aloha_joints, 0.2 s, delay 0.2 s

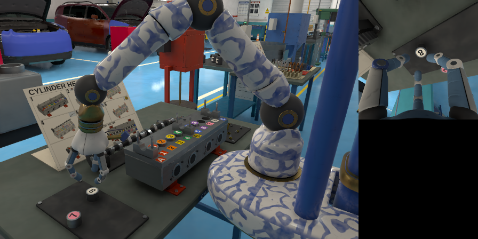R joints -32 36 13 96 -21 44 -62, 465 328 90, 16 0 -99, -48 87 -8, 42, tips 0 -29 147, 25 14 147, -26 14 147. Torso joints 511. Base. Camera -86 712 507, 52 -77 -37, -82 -57 2
[-0.560, 0.627, 0.234, 1.680, -0.364, 0.761, -1.086, 0.30, 0.000, -0.029, 0.147, 0.025, 0.014, 0.147, -0.026, 0.014, 0.147, 0.511, 0.000, 0.000, 0.000]

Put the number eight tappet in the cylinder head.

[-0.564, 0.661, 0.223, 1.715, -0.397, 0.678, -1.088, 0.30, 0.000, -0.029, 0.147, 0.025, 0.014, 0.146, -0.026, 0.014, 0.147, 0.511, 0.000, 0.000, 0.000]
